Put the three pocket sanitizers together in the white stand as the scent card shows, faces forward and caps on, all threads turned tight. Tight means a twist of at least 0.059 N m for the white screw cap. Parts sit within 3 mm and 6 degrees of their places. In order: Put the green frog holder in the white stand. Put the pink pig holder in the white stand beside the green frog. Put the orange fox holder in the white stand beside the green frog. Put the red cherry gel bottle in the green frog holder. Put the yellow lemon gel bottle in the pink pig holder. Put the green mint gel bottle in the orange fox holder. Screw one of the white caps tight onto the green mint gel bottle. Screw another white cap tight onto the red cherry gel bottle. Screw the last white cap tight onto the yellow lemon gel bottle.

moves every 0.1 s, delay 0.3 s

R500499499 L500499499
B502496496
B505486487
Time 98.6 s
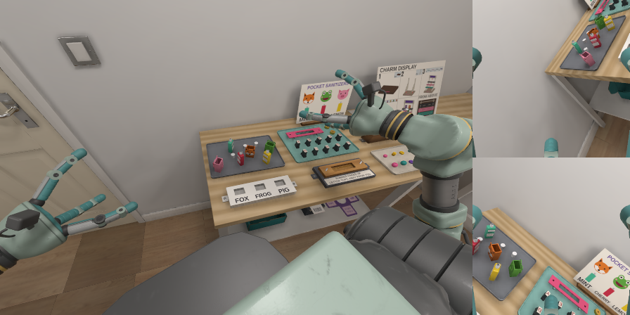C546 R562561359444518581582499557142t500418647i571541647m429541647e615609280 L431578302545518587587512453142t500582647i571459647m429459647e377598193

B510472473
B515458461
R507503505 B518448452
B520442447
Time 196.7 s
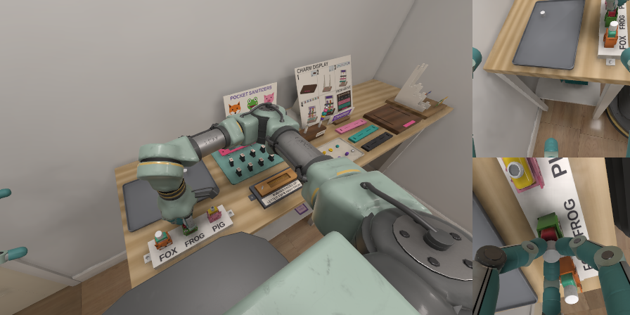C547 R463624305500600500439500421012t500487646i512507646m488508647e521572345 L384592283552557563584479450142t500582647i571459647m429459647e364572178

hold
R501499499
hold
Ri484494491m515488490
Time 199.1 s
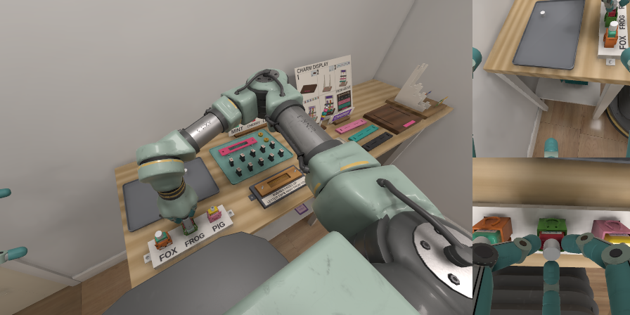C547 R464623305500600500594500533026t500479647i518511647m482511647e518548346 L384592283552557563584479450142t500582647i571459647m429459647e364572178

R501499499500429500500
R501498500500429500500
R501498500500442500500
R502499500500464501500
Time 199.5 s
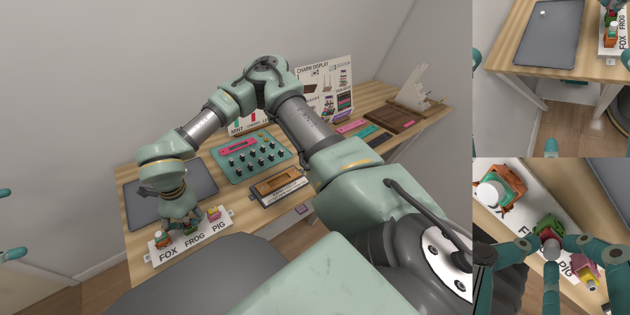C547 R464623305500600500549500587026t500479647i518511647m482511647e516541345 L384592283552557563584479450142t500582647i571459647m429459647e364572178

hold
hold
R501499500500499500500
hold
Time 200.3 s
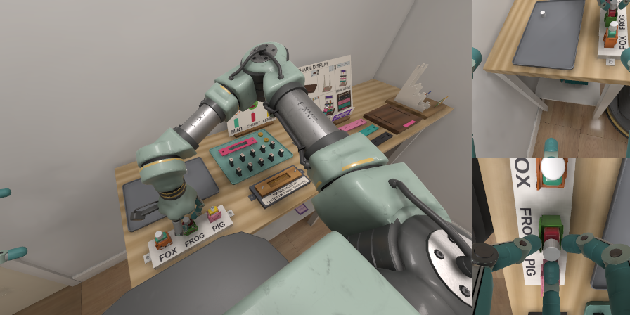C547 R464623305500600500498500600026t500479647i518511647m482511647e516537344 L384592283552557563584479450142t500582647i571459647m429459647e364572178

R501500500500511500500t500505500i496497500m506497499
R501500500500530500500t500505500i496498500m505497499
R502500500500550500500t500501500i499500500m502499499
R502500499500566500500t500505497i492496495m508495495
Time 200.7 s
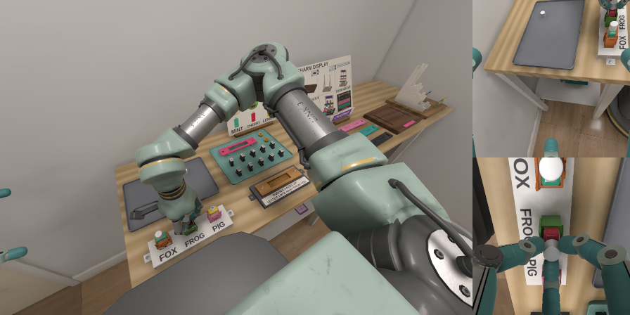C547 R463623305500600500504500600016t500484647i514508647m486508647e516537344 L384592284552557563584479450142t500582647i571459647m429459647e364572178

R502501499500572500500t500511493i484492490m516490490
R501500499500574500500t500516491i479489486m520487486
R501500500500574500500i480490488m520488487
R501499500500574500500
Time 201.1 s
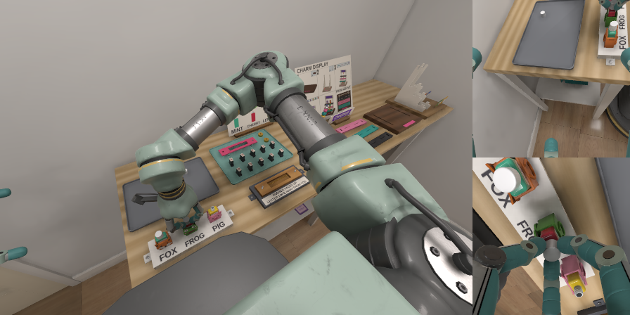C547 R464623305500600500564500577013t500486646i513507646m488507646e517543345 L384592284552557563584479450142t500582647i571459647m429459647e364572178

R502499500500575500500
R501499499501575500500
R501499499501575500500
R501499499500574500500
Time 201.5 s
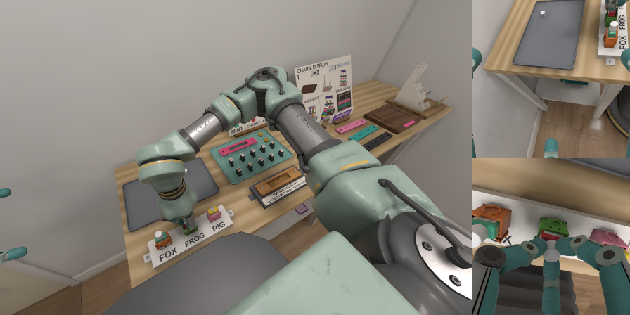C547 R464624305500600500600500502012t500487646i513507646m488507646e519550346 L384592283552557563584479450142t500582647i571459647m429459647e364572178

R502499500500574500500
R502499500500574500500e504530499
R501499500500572500500
R501500499500562500500
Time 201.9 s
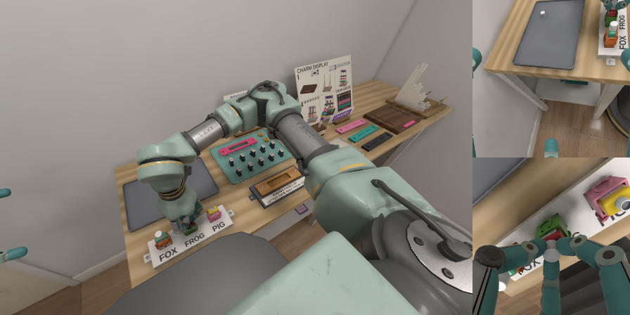C547 R464624305500600500566500425012t500487646i513507646m488507646e520558347 L384592283552557563584479450142t500582647i571459647m429459647e364572178

R501500499500551500500
R501499499500541500500
R501499499500537500500t500510495i487493493m513491492
R501499499500535500500i485493492m513490492
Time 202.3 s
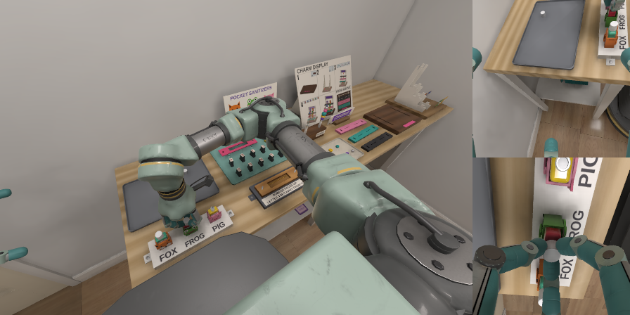C547 R463624305500600499491499400012t500486646i513506646m489507646e521568346 L384593283552557563584479450142t500582647i571459647m429459647e364572178

R502499499500535500500t500511495i484494492
R502499499500535500500t500513494i481494490m514488491
R502499500500534500500t500514493i479494489m516487489
R501499500500528500500t500515492i478494488m516485488
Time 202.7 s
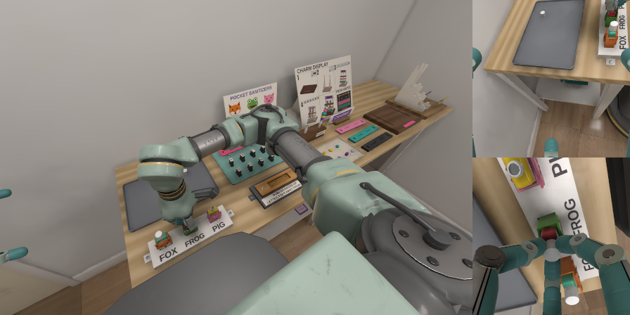C547 R464624305500600499451500413012t500486646i515504646m489508646e521572345 L384593283552557563584479450142t500582647i571459647m429459647e364572178

R501499500500520500500i477495487m515484488
R501499499500515500500m514483488
R501499499500512500500
R501499499500512500500i476497487m513482488
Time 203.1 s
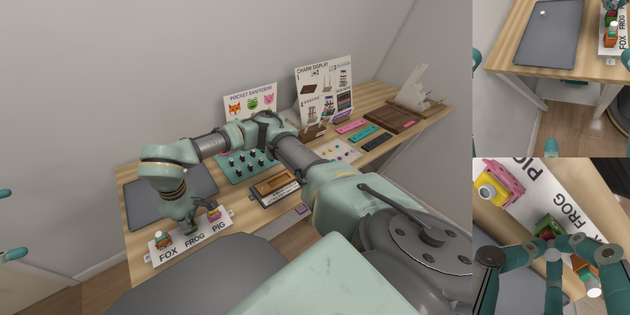C547 R464624305500600499427500432012t500487646i515504646m491509646e521575345 L384593283552557563584479450142t500582647i571459647m429459647e364572178

R501499499500511500500
R501499500500499500500
hold
Rt501514492i475498487m512481488
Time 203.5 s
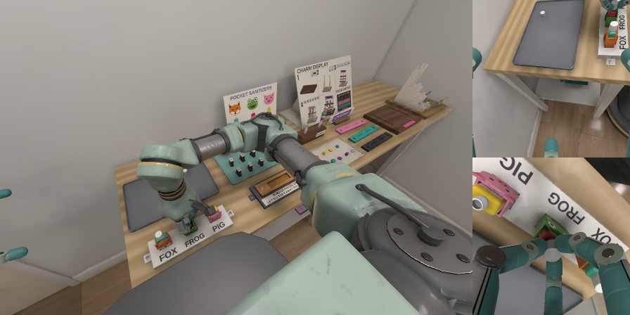C547 R463624305500600499419500441012t500487646i514504646m491509646e521577344 L384593283552557563584479450142t500582647i571459647m429459647e364572178

hold
hold
R502498499t501512493i479498489m512484490
R501496500500500500500t500505498i491499497m505493497
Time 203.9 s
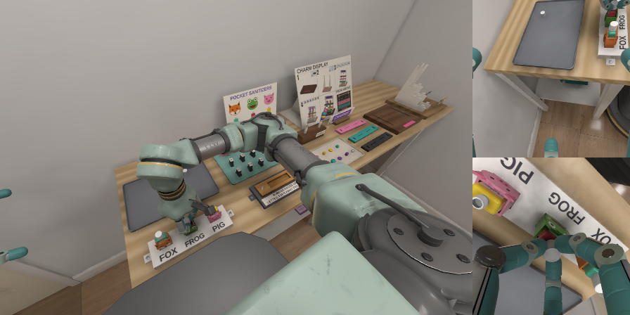C547 R463624305500600499422500437012t500487646i514505646m490509646e521576344 L384593283552557563584479450142t500582647i571459647m429459647e364572178

R499486507500495500500t500499500i501500500m500501500
R497476517500488500500t500498500i502501500m499501500
R493473532500471501500t500497500i502502500m497501500
R490478543500454501500t500497500i503502500m497501500
R488486549500441501500t500490500i507506499m490504499
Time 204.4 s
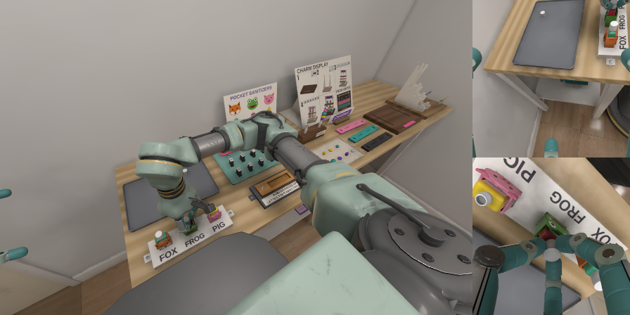C547 R463621307500600499426500433016t500485646i516505646m488510647e521573345 L384593283552557563584479450142t500582647i571459647m429459647e364572178

R487491552501436501500t500488500i502504496m488505500
R488497550500435501500t500489500i502505498m489504500
R489498548500435501500
R489499547501435501500
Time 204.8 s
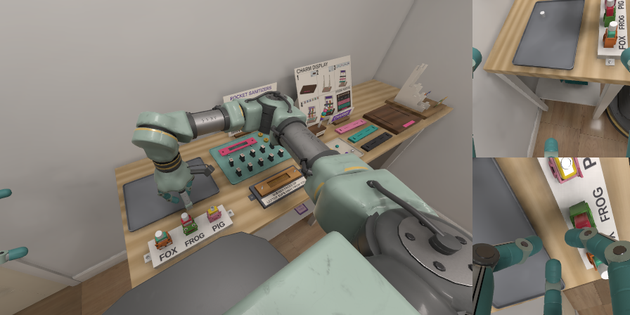C547 R459615323500600499476499403033t500476646i524511646m481513646e524561348 L384593284552557563584479450142t500582647i571459647m429459647e364572178

R489500547501434501500i500500501
R489503546501434501500
R489506546501434501500m499500500
R490510546501434501500
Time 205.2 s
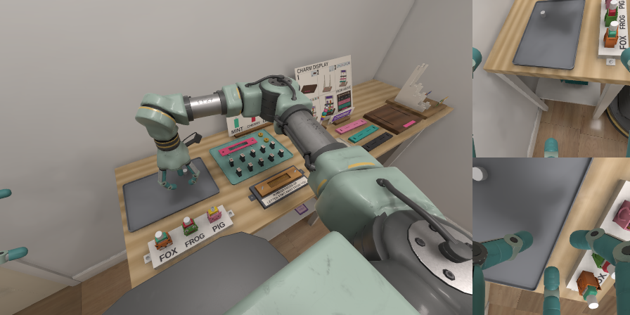C545 R458616345500600499549499413044t500470646i527515646m475515646e528553355 L388593290552557564584479450142t500582647i571459647m429459647e369572184

R490514545501435501500
R490523542501438500500
R491531538501443500500
R494535527501458500500
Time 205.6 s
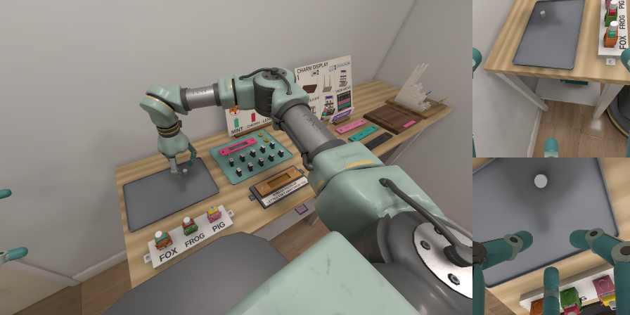C547 R450619356500600500598500479044t500470646i526515647m474515646e521549347 L384593283552557563584479450142t500582647i571459647m429459647e364572177

R497532517500474501500
R500521507
hold
hold
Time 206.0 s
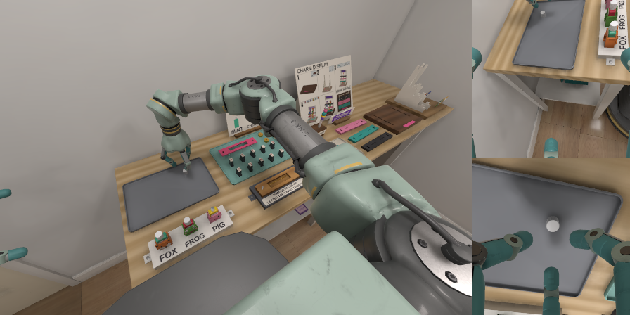C547 R448631365500600500597500525044t500470646i526515647m474515646e514555345 L384593283552557563584479450142t500582647i571459647m429459647e365572177

R501499499501500500500
hold
hold
R501507499t500504500i495498500m504498500
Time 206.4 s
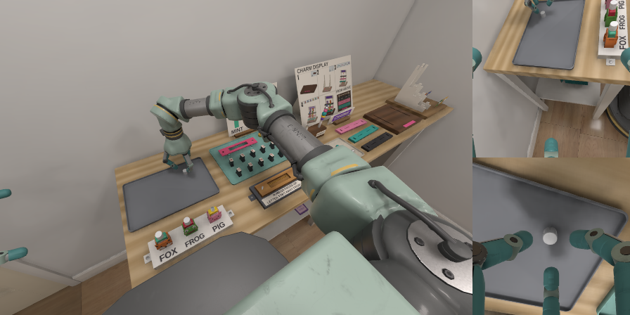C545 R451633372500600500596500527044t500470646i526515647m474515646e517557352 L388593290552557564584479450142t500582647i571459647m429459647e368572184

R501516499
R501522499i495498500m504498500
R501520499t500504500i495497500m504498500
R501512499t500504500i496497500m504498500
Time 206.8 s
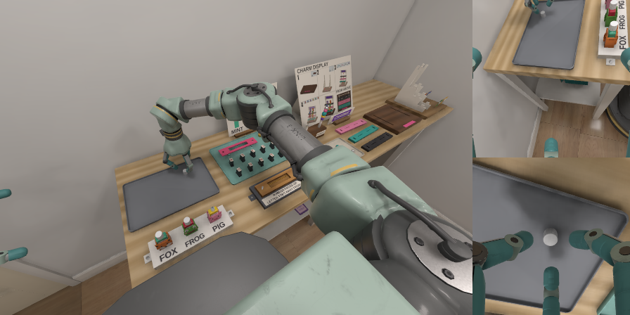C547 R448635365500600500596500527039t500473646i523514647m476514646e513558345 L384593283552557563584479450142t500582647i571459647m429459647e365572177

R501505499i495497500m504498500
Rt500504501i495497500m504497500
Rt500504501i495497500m504497500
Rt500504500i495497500m504497500
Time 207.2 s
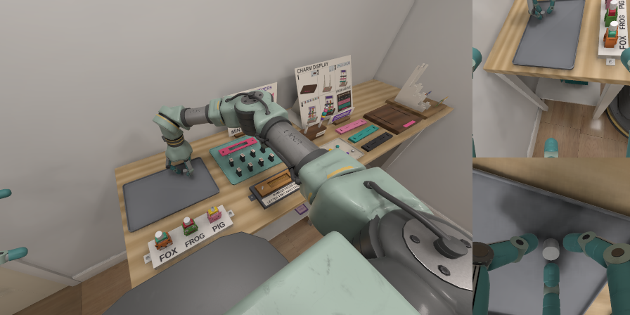C545 R451641372500600500596500527029t500477646i519511647m480512646e516562351 L388593290552557564584479450142t500582647i571459647m429459647e369572184

Rt500506500i495497500m504498500
Rt500506500i495497500m504498500
R502496499500499500500t500505500i495497500m504498500
R503484498500495500500t500502499i496498498m503498499
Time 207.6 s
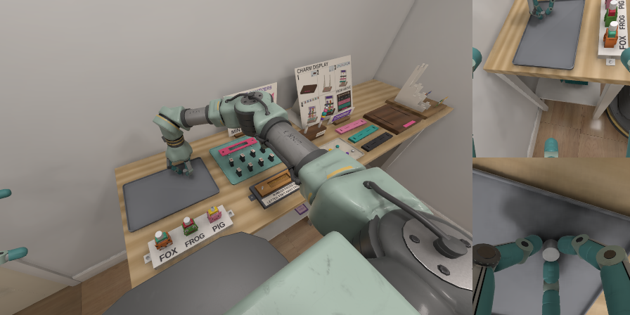C547 R447640365500600500596500527018t500482647i513507647m485509647e513562344 L384593283552557563584479450142t500582647i571459647m429459647e364572177

R505470495500488500500t500507496i490494494m509494495
R510458488500472500500t500511494i485491490m515491491e513473506
R515454480500455500500t500513493i484491489m517491490e520470507
R520459472500443500500e523471507
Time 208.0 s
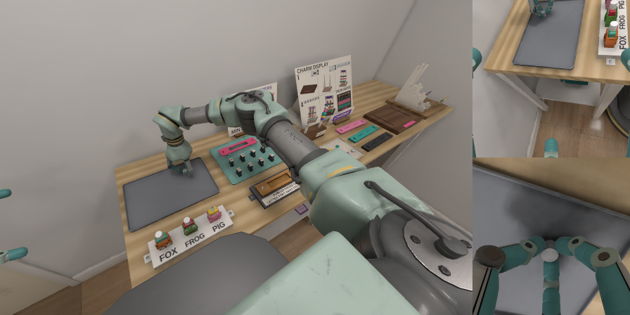C545 R451637372500600500595500532014t500484647i511506647m486508647e517559352 L388593290552557564584479450142t500582647i571459647m429459647e369572184

R523466468500438500500i485492491e525470505
R526476464500437500500m516490490e523474504
R527482462499437500500e523479503
R527487461499437499500
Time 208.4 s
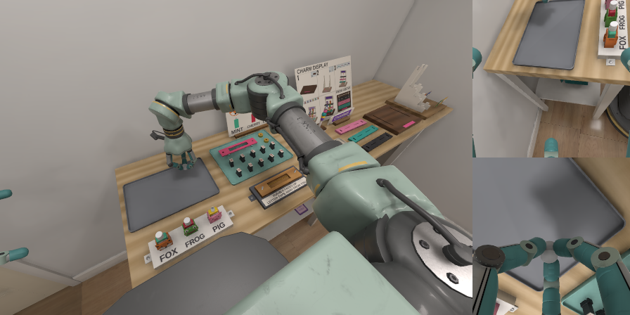C545 R456624364500600501562500579012t500485646i510505646m487508646e525549355 L388594290552557564584479450142t500582647i571459647m429459647e369572184

R528491460499437499500
R529495460500437499500
R529496459500437500500
R528498459500437500500
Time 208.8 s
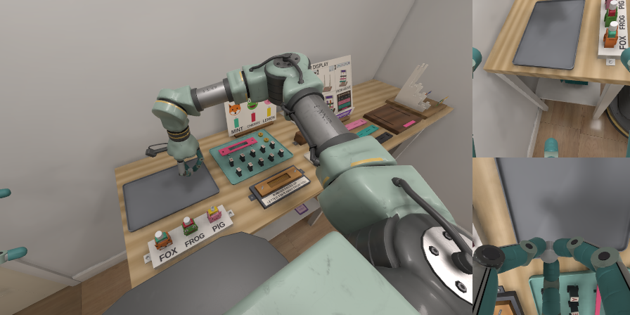C547 R463618342500600500484500599012t500485646i510505646m487508646e530541348 L384592283552557563584479450142t500582647i571459647m429459647e364572177

R529499459499438500500
R530499457499441499500
R531500456499447499500
R527503461500461500500
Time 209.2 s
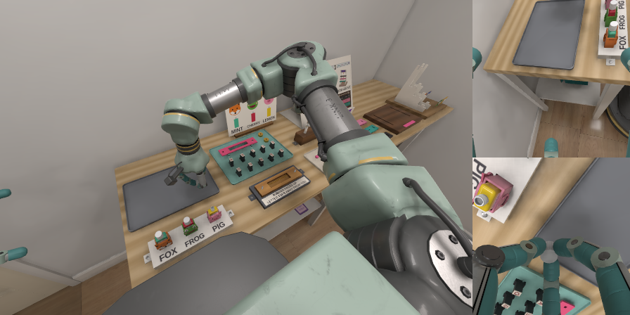C547 R471617330499600501428499569012t500485646i510505646m487508646e536536348 L384592283552557563584479450142t500582647i571459647m429459647e364572178

R522506470500477500500i485493491m516489490
R513506482500490500500
R507503491
hold
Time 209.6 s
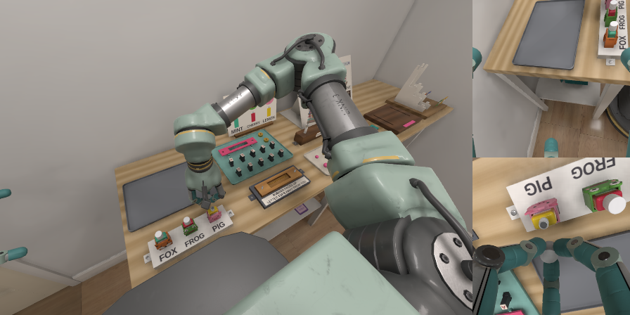C547 R480619316500600501403499524012t500485646i510505646m486508646e538534348 L384592283552557563584479450142t500582647i571459647m429459647e364572178

hold
hold
R501500500
R500501499
R500503499
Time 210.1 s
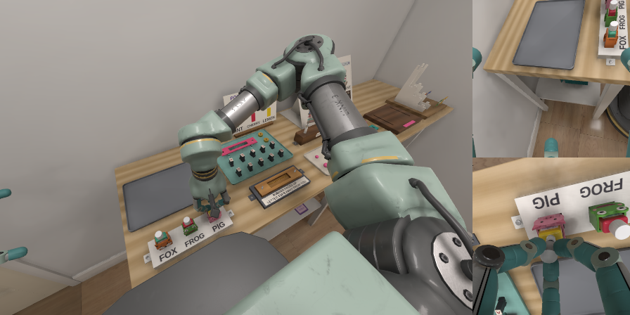C547 R481619315500600500403500522012t500485646i510506646m486508646e538534348 L384592283552557563584479450142t500582647i571459647m429459647e364572178

R500504499
R501505499
R501505499i486494492
R501504499
R502504500
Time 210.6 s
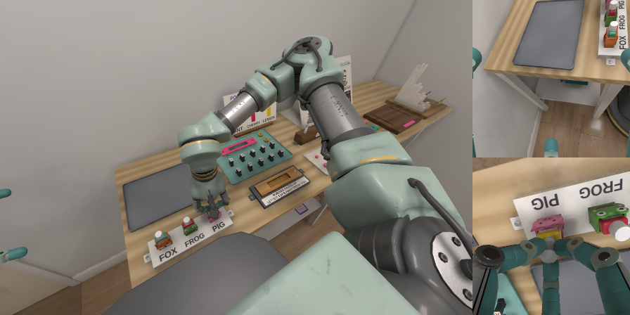C547 R481621315500600500403500522012t500485646i510506646m486508646e537536348 L384592283552557563584479450142t500582647i571459647m429459647e364572178

R502504500
hold
hold
R501499500
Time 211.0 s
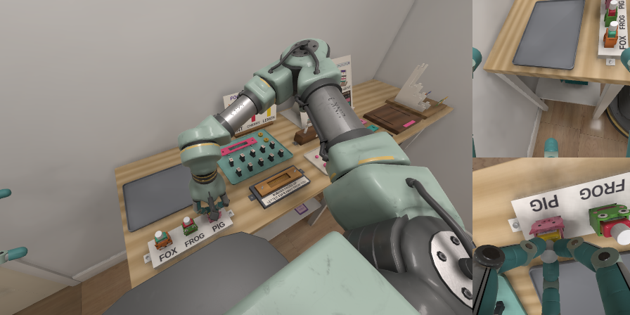C547 R481623315500600500403500522012t500485646i510506646m486508646e537537348 L384592283552557563584479450142t500582647i571459647m429459647e364572178

hold
hold
hold
R502499499
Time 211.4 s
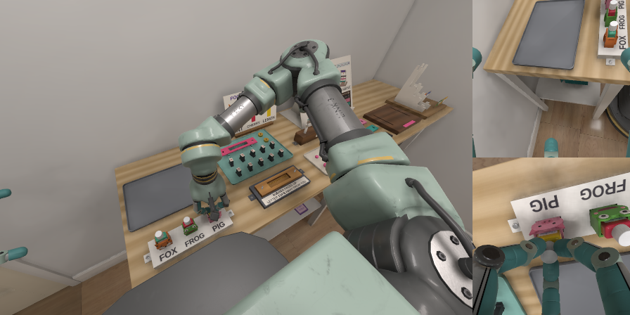C547 R481623315500600500403500523012t500485646i510506646m486508646e536537348 L384592284552557563584479450142t500582647i571459647m429459647e364572178

hold
R502499499500511500500
R501499500500533500500
R500500500499555500500
R500500501500568501500
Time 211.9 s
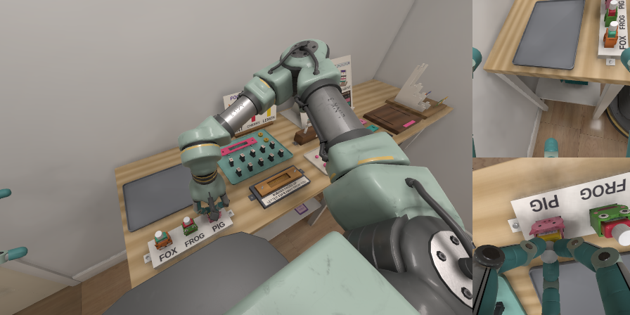C547 R481622315500600500403500523012t500485646i510506646m486508646e537537348 L384592283552557563584479450142t500582647i571459647m429459647e364572178

R501500501500573500500
R501499501500574500500
R501499502500574500500
R502500501500574501500
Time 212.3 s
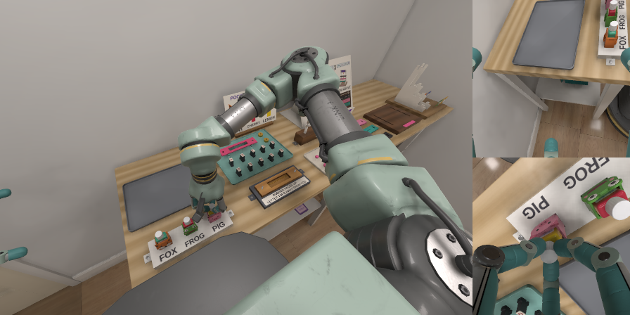C547 R480623315500600500433500574012t500485646i510506646m486508646e538542349 L384592283552557563584479450142t500582647i571459647m429459647e364572178

R502500501500574501500
R503500501500574501500
R503499501500574500500
R503500500500574500500
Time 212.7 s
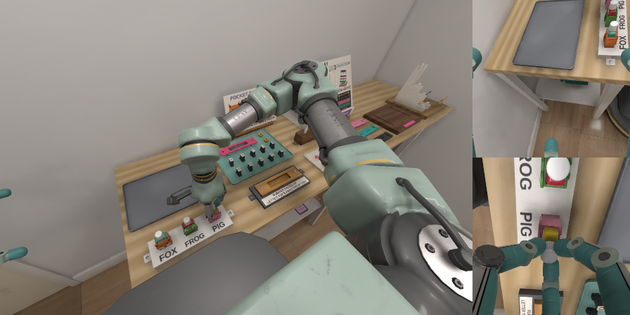C547 R480623316500600500512500599012t500485646i510506646m486508646e540549350 L384592283552557563584479450142t500582647i571459647m429459647e364572178

R502500500500574500500
R503500499500574500500
R503499499500574500500
R503499499500574500500t499511495i487494493m517489489
